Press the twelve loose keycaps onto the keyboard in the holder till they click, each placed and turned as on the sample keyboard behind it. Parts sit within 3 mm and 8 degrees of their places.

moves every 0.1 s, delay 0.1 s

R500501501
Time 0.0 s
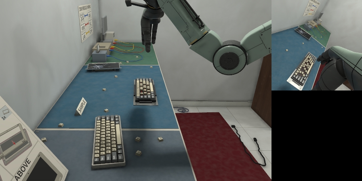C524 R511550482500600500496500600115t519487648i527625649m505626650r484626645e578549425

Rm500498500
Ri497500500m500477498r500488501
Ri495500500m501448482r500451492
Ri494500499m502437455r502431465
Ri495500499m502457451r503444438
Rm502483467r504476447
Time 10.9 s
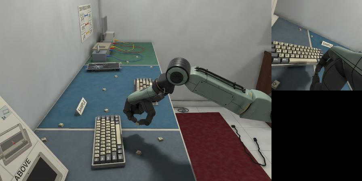C524 R502608430489599503419489558003t523539629i525567631m508554576r486551567e619582402

R507489548506518523500
R506493550505518520500
R506497553502519513500
R506499555499519507500
R506501556497519504500
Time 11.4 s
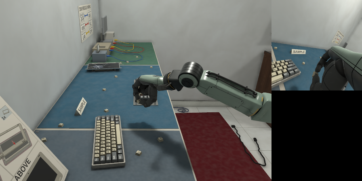C524 R504602455461590518449462577003t523539629i525567631m508554576r486551567e626584403

R507503556497519502500
R507505555494519497500
R507507554490518491500
R505508549487516486500
R504509541486514484500
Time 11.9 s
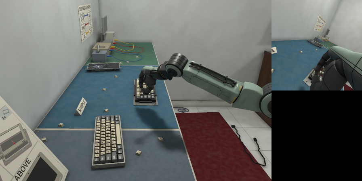C524 R508603488473594519481475595003t523539629i525567631m508554576r486551567e608575417

R504509536487512484500
R505511531489511487500
R505514527492510491500
R505517525495509493500
R503517516498506496500
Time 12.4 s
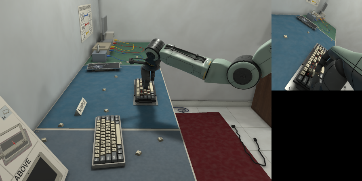C524 R512609504497600502498498600003t523539629i525567631m508554576r486551567e592560431

R500515505500503498500
R499509498
hold
R499500495
hold
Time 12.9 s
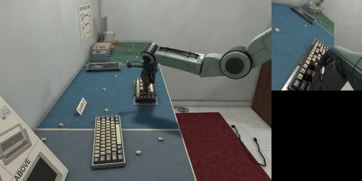C524 R513615509501600500504500600003t523539629i525567631m508554576r486551567e588556433

hold
R503507506t501506497i500496499r500501500
R504513506t501505497
R503514504m500500501r500500501
R501511503
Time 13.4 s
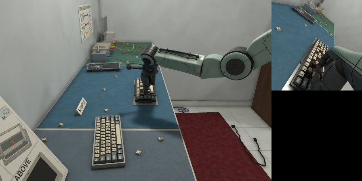C524 R513617508501600500504499600003t523539629i525568632m508554576r486552567e589556434

R500508502m500500502r500499502
R499505501
Rt501504499
R499503499500501500500i500497499m500500501r500500501
Ri500498499
